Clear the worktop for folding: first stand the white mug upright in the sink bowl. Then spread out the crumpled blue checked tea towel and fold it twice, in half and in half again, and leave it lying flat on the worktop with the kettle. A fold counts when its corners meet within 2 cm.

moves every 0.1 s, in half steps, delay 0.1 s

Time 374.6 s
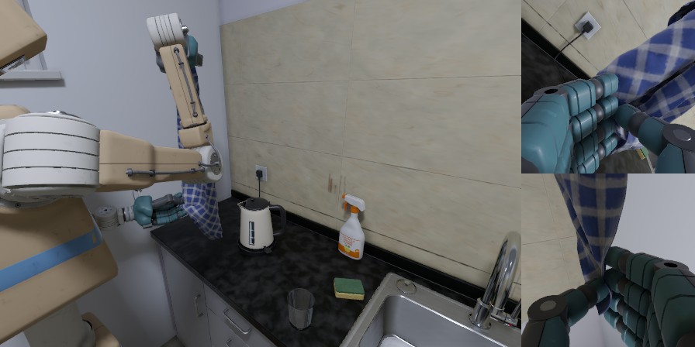C520 R435477481483514597403483485000t500488679i543505683m514505683r486505683l457505683e459548408 L411617488586507550537423448000t500522676i543502681m514502681r486501681l457502681e311608384

hold
hold
L499496497
R501498494 L502496496
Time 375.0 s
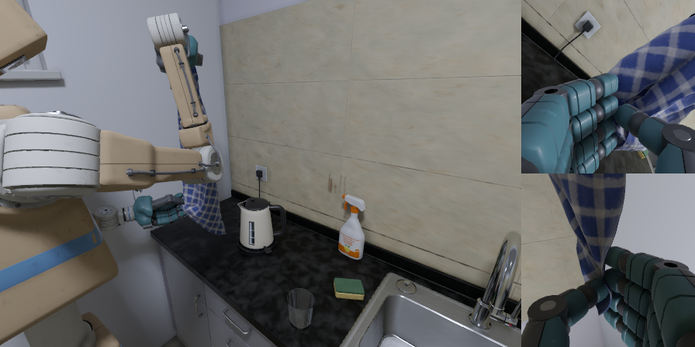C520 R435477481483514597403483485000t500488679i543505683m514505683r486505683l457505683e459548408 L411617488586507550537423448000t500522676i543502681m514502681r486501681l457502681e310608384

R505498491 L503496495
L503496495
R504496493
L502498496503502499500
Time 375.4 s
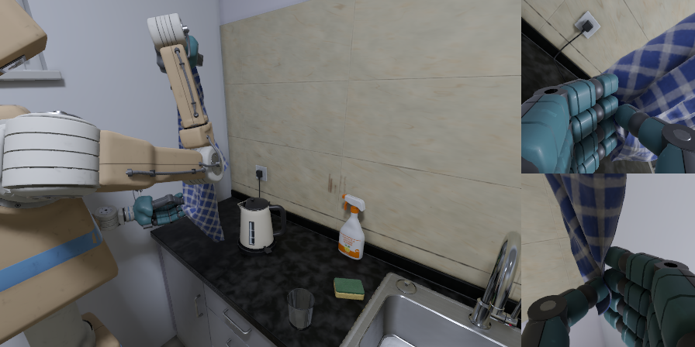C520 R436477480483514597403482485000t500488679i543505683m514505683r486505683l457505683e460548408 L411617488586507550537423448000t500522676i543502681m514502681r486501681l457502681e311608383

hold
L499496497500500500500
hold
hold
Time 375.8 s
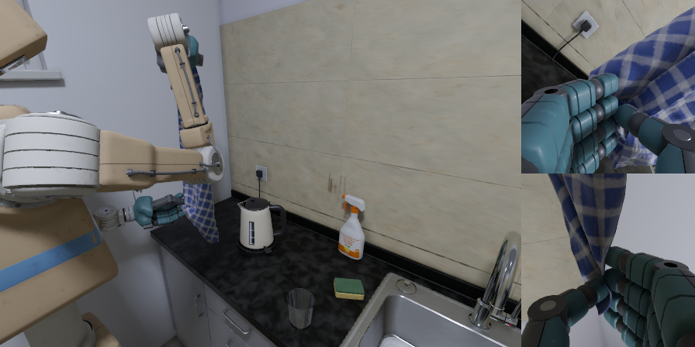C520 R436477480483514597403482485000t500488679i543505683m514505683r486505683l457505683e460548408 L411617488586507550537424447000t500522676i543502681m514502681r486501681l457502681e311608384

hold
hold
hold
hold
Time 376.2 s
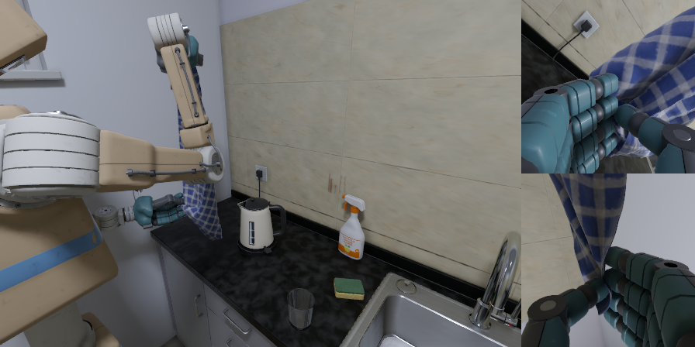C520 R436477480483514597403482485000t500488679i543505683m514505683r486505683l457505683e460548408 L411617488586507550537424447000t500522676i543502681m514502681r486501681l457502681e311608384

hold
hold
hold
hold
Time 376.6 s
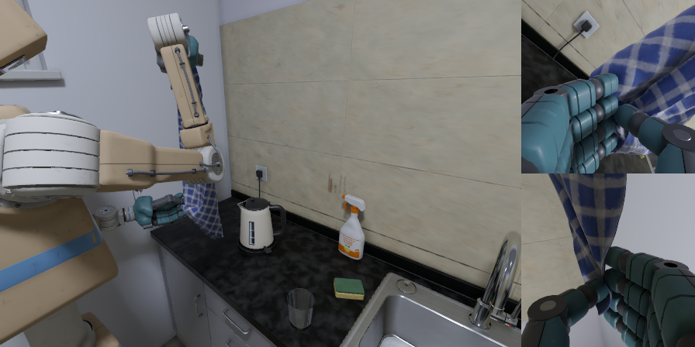C520 R436477480483514597403482485000t500488679i543505683m514505683r486505683l457505683e460548408 L411617488586507550537424447000t500522676i543502681m514502681r486501681l457502681e311608384

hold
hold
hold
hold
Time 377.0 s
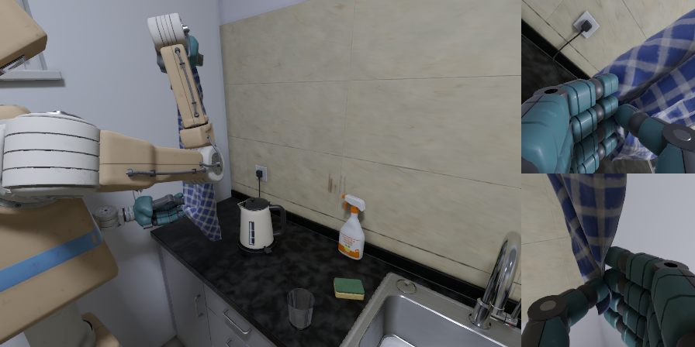C520 R436477480483514597403482485000t500488679i543505683m514505683r486505683l457505683e460548408 L411617488586507550537424447000t500522676i543502681m514502681r486501681l457502681e311608384

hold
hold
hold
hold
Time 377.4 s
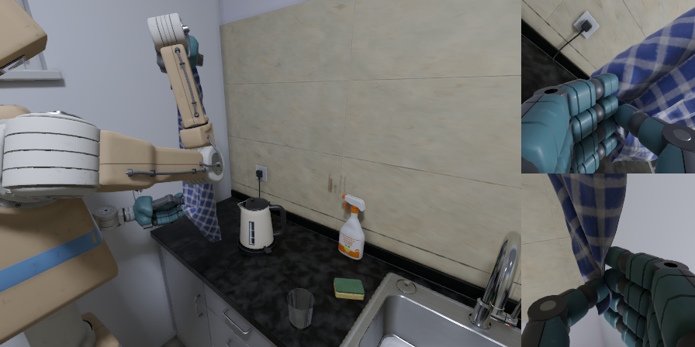C520 R436477480483514597403482485000t500488679i543505683m514505683r486505683l457505683e460548408 L411617488586507550537424447000t500522676i543502681m514502681r486501681l457502681e311608384

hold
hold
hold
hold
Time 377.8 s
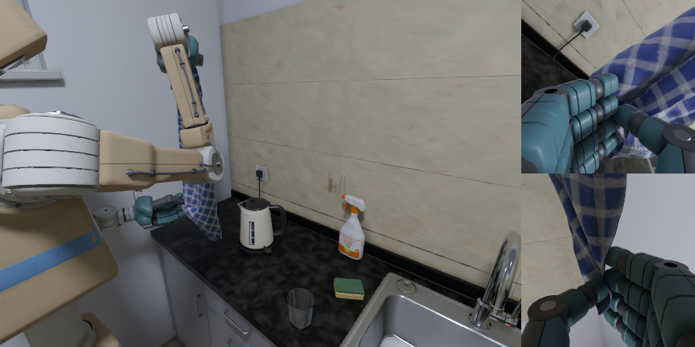C520 R436477480483514597403482485000t500488679i543505683m514505683r486505683l457505683e460548408 L411617488586507550537424447000t500522676i543502681m514502681r486501681l457502681e311608384

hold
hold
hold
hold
